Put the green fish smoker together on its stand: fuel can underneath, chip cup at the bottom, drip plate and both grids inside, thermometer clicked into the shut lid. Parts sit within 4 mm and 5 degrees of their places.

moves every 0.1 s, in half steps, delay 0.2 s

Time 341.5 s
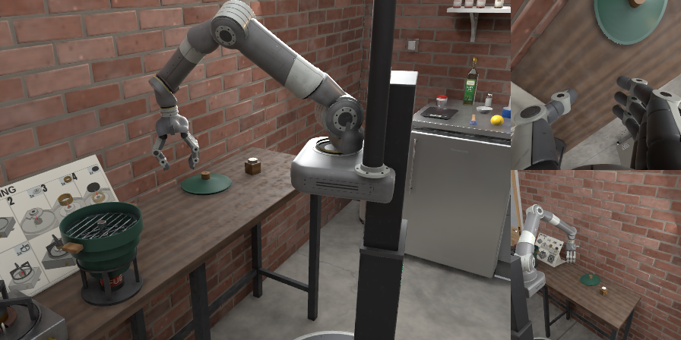C522 R427645639508600501598492519068t500454676i530544678m500544678r470544678e480526580

R529524600501500501500
R528526598
R527528599
R528536598
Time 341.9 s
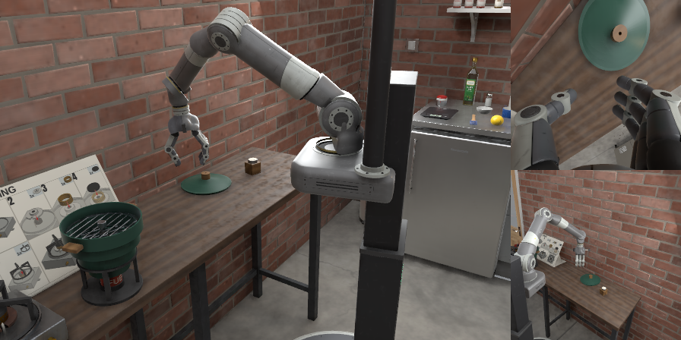C522 R432650658508600501598492519068t500454676i530544678m500544678r470544678e478530590

R526542592
R520552573
R514558552
R508550527
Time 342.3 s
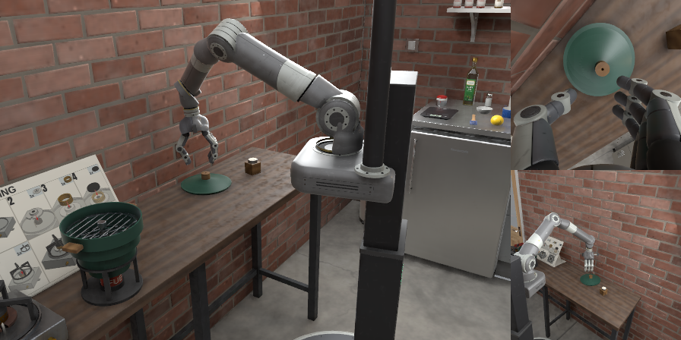C522 R439659682509600501598492519068t500454676i530544678m500544678r470544678e475542609

R502534506
R500514497
R500504497
hold
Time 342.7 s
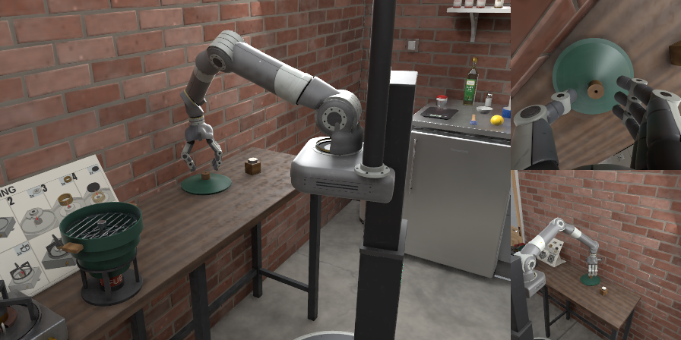C522 R440669687508600501598492519068t500454676i530544678m500544678r470544678e474548613

hold
hold
R500516497t500504500i500496500m500496500r500496500
R502534496t500512500i500488500m500488500r500488500
R500538497i500488500m500488500r500488500
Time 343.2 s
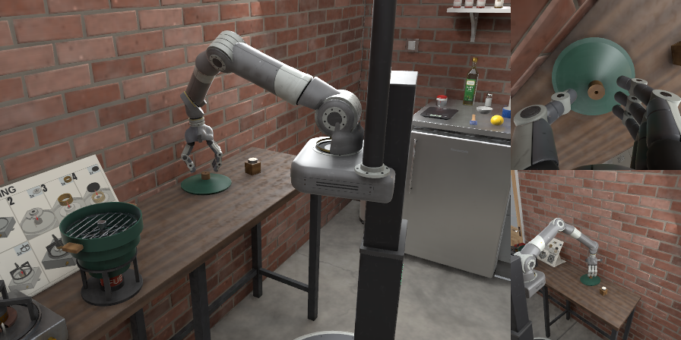C522 R440669687508600501598492519068t500454676i530544678m500544678r470544678e474548613

R500528500t500512500i500488500m500488500r500488500
R500516500t500512500i500488500m500487500r500488500
R500504500501500501500t500512500i500488500m500488500r500488500
Rt500512500i500488500m500496500r500488500
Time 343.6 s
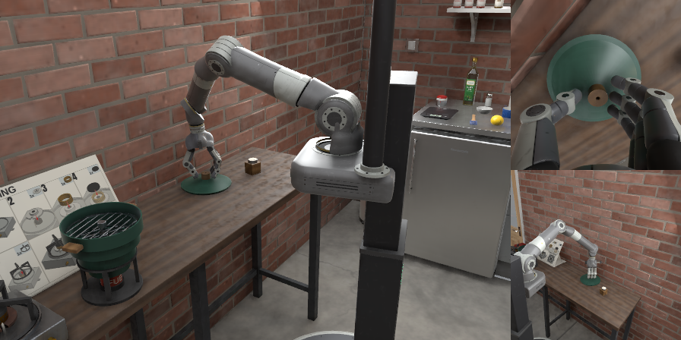C522 R440677687508600501598492519043t500465676i530531678m500532678r470532678e472552614

Rt500501500i500500499m500499499r500500499
R499500499t500506497i500500499m500495498r500500499
Rt500512494i500498497m500489496r500498497
Rt500516493i500494497m500487496r500494497
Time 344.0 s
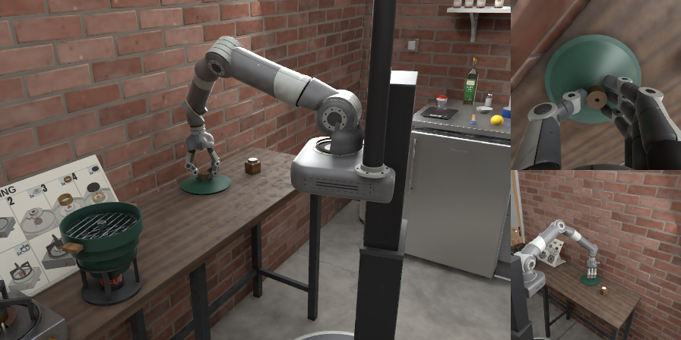C522 R440677687508600502598492519033t500473676i530522678m500529679r470522678e472551614

Rt500514494i500495498r500495498
R500492500t500515495i500494499m500484496r500495499
R500486500i500496500
R500474500
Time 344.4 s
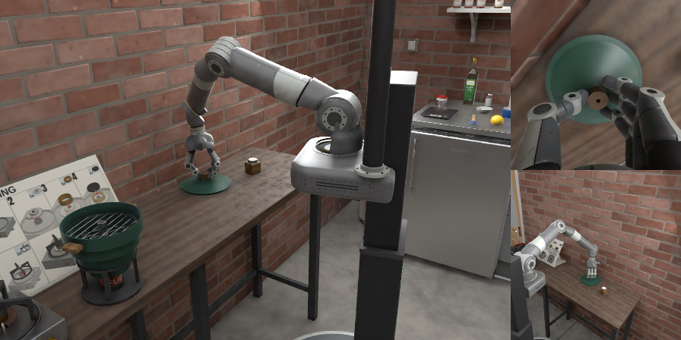C522 R440677686508600502598492519030t500476674i530518675m500529678r470518675e472552613

R500464500i500498500m500480494r500498500
R500466500m500479494r500498500
R501476501
R501488501
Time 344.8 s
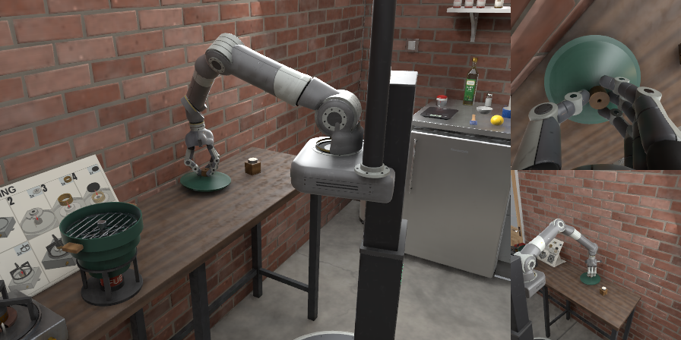C522 R440671686507600502598492519029t500478674i530514675m500530679r470515675e474548612

hold
hold
R498480494
R495458483
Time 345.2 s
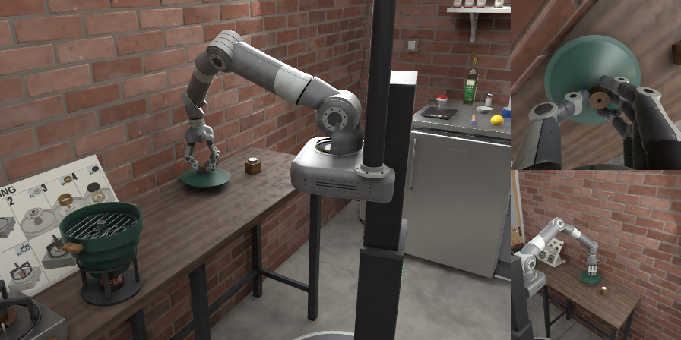C522 R440669686507600502598492519029t500477674i530514675m500530679r470514675e474547612

R490440458
R481434434
R475438418
R474448411500500497500
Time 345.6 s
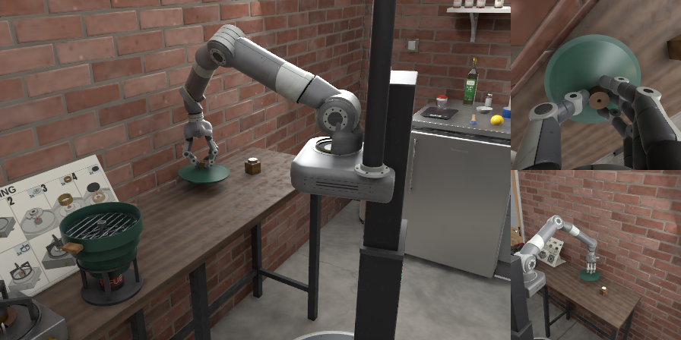C522 R438660680507600502598493519029t500477674i530514675m500530679r470514675e476538604

R474456408
R473460406
R472462402
R472466402
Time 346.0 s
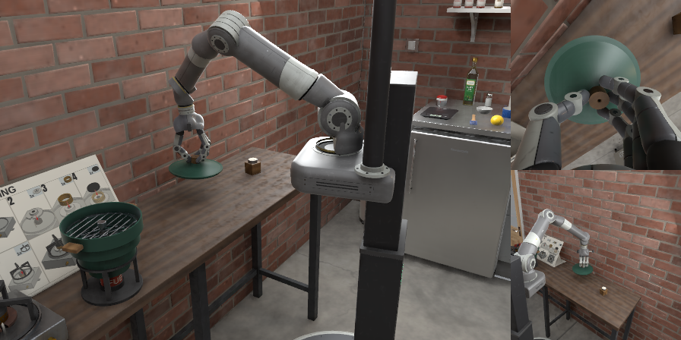C522 R433649660508600502598492519029t500477674i530514675m500530679r470514675e479529588

R473468403
R473470403t500513496i500499500m500478493r500499500
R472470402
R472470402499500496500
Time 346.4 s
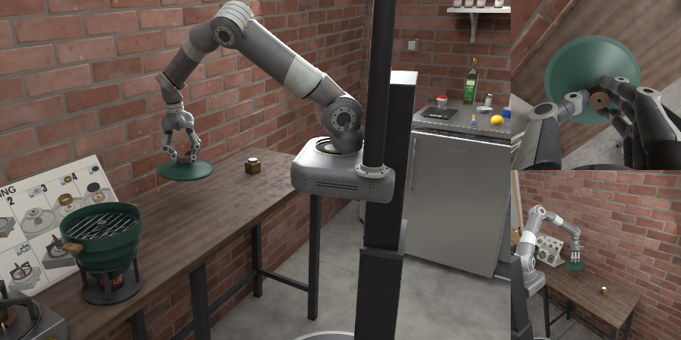C522 R427642639508600502598492519029t500477674i530514675m500530679r470514675e483523575

R472470402
R472470402
R472470402
R473470403
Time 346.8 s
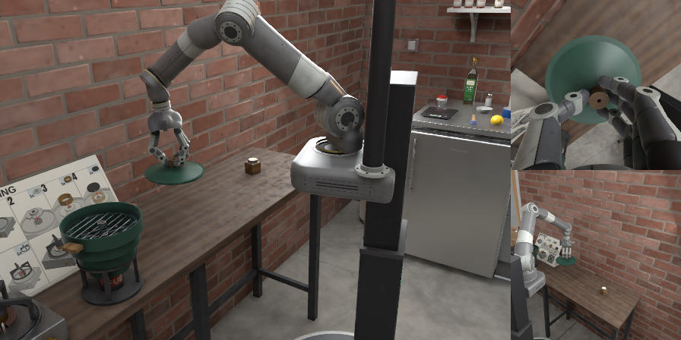C522 R420635617509600502598490519029t500477675i530513675m500530679r470513675e486521563

R473470403
R470470403
R472472402
R472472402
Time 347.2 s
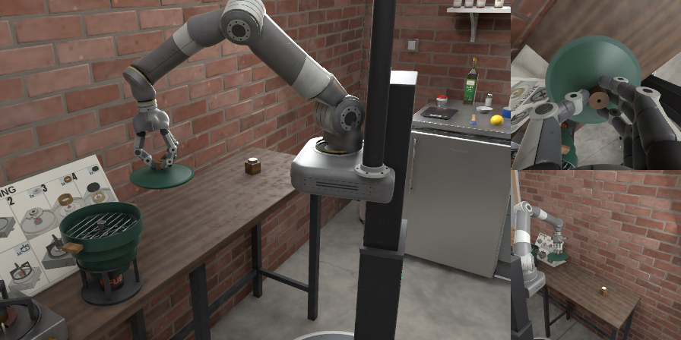C522 R415630597509600502598490518029t500477675i530513675m500530679r470513675e489520556

R473470403
R473470403
R473470403500500497500
R472472402
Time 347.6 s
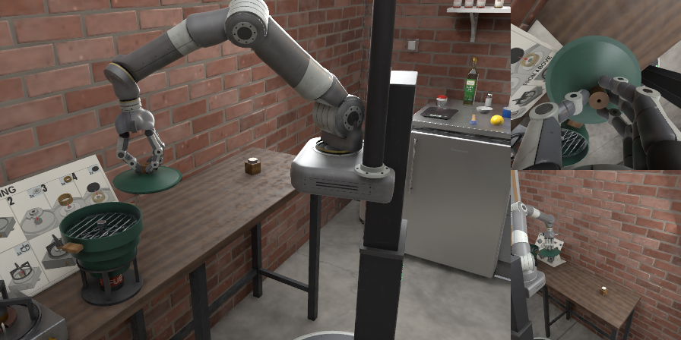C522 R408623573510600502598490518029t500477675i530513675m500530679r470513675e492522546

R472474402
R472474402
R473474403t500513496i500499500m500477493r500499500
R472478402
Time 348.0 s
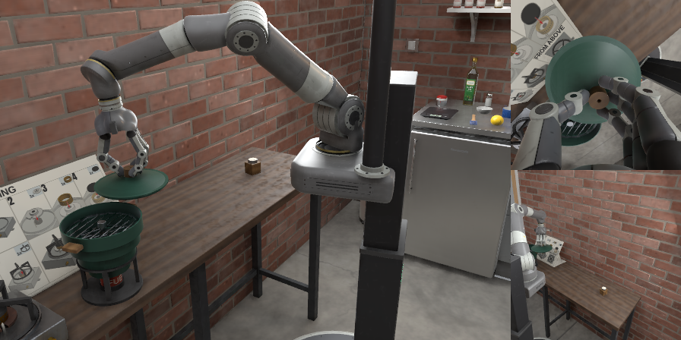C522 R402617550511599503598489518029t500477675i530513675m500530679r470513675e490527539

R472484399
R473494403
R476514419
R482532441
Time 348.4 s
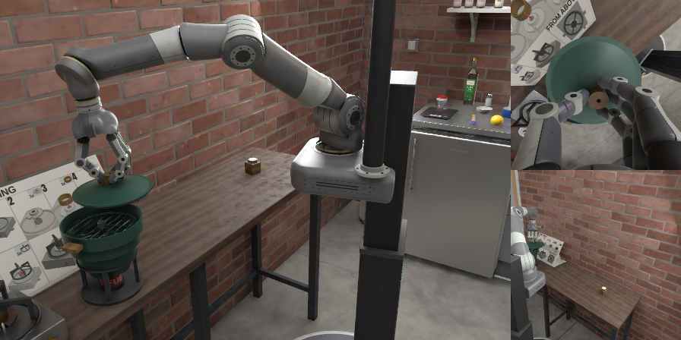C522 R396613528511599503598489518029t500477675i530512675m500529679r470512675e486536534

R490536471
R498528491
R501512501
hold
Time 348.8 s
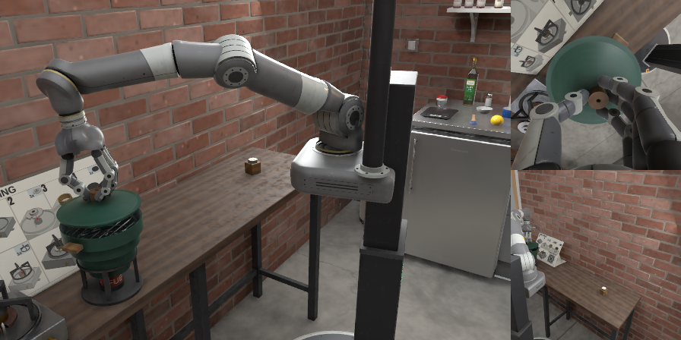C522 R393619517511599503598488518029t500477675i530512675m500529679r470512675e482543532

R500498503
hold
hold
hold
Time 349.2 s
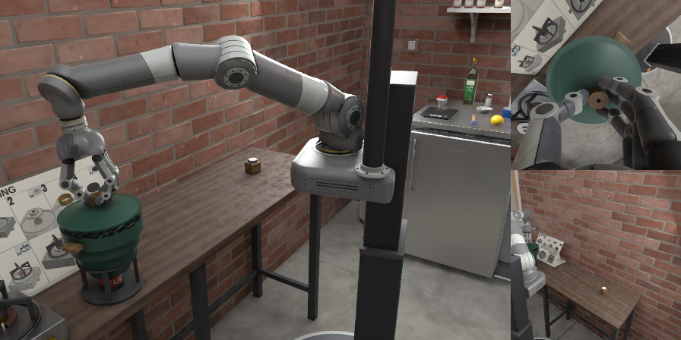C522 R393621517511599502598489518029t500477675i530512675m500529679r470512675e482543531

R503504500
R503510500
R500514500
R500516500
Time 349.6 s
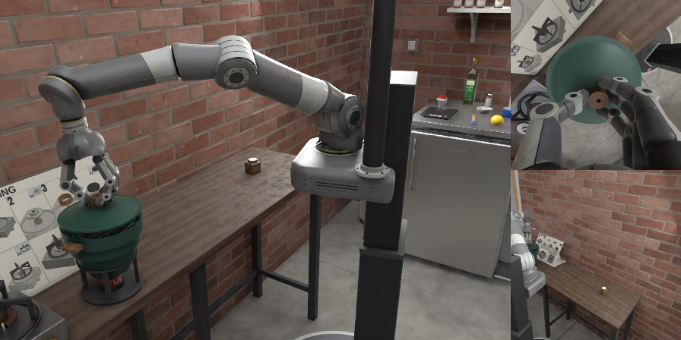C522 R393622517511599502598489518029t500477675i530512675m500529679r470512675e483543531

R501516501t500514495i500499500m500477492r500499500
R501510501499500501500
R501504501
hold
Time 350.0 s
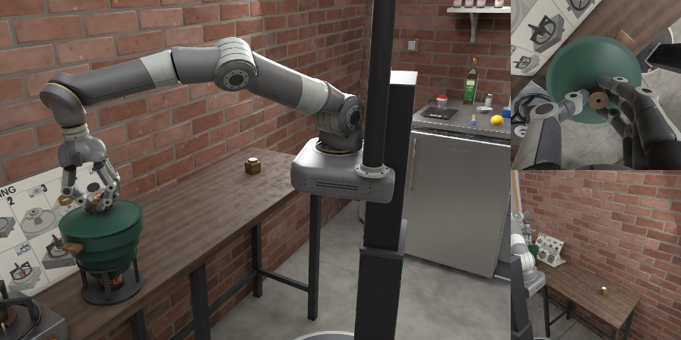C522 R393626517510599502598490519029t500477675i530511675m500529679r470511675e483544531

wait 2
R500500500t500507498m500488497
Rt500499500m500499500
Rt500498500i500502500m500501500r500502500
Rt500497500i500503500m500502500r500503500
Rt500496500i500505500m500503499r500505500
